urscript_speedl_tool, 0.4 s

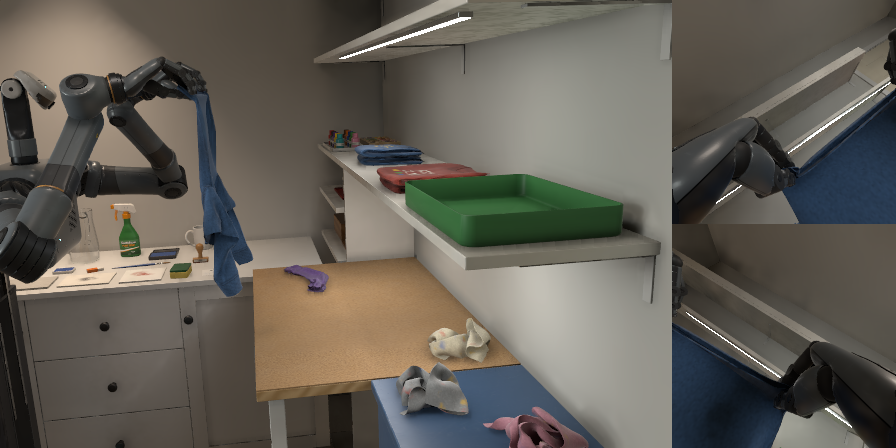R -326 -2 1383, 82 47 33, 44 -88 18, 0, tips 15 38 125, 24 49 125, 6 50 126, -13 47 121. L -356 -4 1629, 87 48 -11, -47 88 6, 0, tips 16 -36 124, 24 -51 125, 6 -52 126, -13 -48 121. Base. Camera 1463, -1 22 98, 100 4 0

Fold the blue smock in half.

speedl(in_tool([0.039, -0.047, 0.055, 0.04, 0.11, -0.04]), a=5) # right
rq_move(255) # right
set_thumb([0.000, 0.000, 0.000]) # right
set_index([0.000, 0.000, 0.000]) # right
set_middle([0.000, 0.000, 0.000]) # right
set_ring([0.000, 0.000, 0.000]) # right
speedl(in_tool([-0.046, 0.059, 0.035, -0.03, 0.07, 0.05]), a=5) # left
rq_move(255) # left
set_thumb([0.000, 0.000, 0.000]) # left
set_index([0.000, 0.000, 0.000]) # left
set_middle([0.000, 0.000, 0.000]) # left
set_ring([0.000, 0.000, 0.000]) # left
set_base([0.000, 0.000, 0.000])
